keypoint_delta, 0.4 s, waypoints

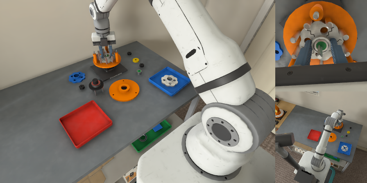R -164 447 707, 0 100 0, 99 0 16, 36. Base. Camera 541, 0 72 70, 100 0 0

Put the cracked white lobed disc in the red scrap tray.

R500418496510500501489500498 B500500500
